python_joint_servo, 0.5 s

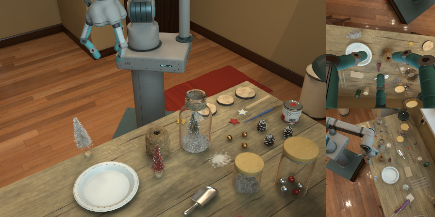R joints -12 13 2 80 0 85 -100, 572 45 383, -1 0 -100, -36 93 1, 65, tips 0 -45 177, 35 20 177, -36 21 177. Camera 1519 426 889, -79 -18 -59, -20 98 -4
arm.servo_j([-0.202, 0.234, 0.033, 1.394, 0.004, 1.487, -1.738])
arm.gripper.move(0.065)
arm.move_thumb(0.000, -0.045, 0.177)
arm.move_index(0.035, 0.020, 0.177)
arm.move_middle(-0.036, 0.021, 0.177)

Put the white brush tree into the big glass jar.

arm.servo_j([-0.114, 0.340, 0.054, 1.326, -0.001, 1.422, -1.950])
arm.gripper.move(0.081)
arm.move_thumb(0.000, -0.051, 0.179)
arm.move_index(0.044, 0.025, 0.179)
arm.move_middle(-0.044, 0.025, 0.179)
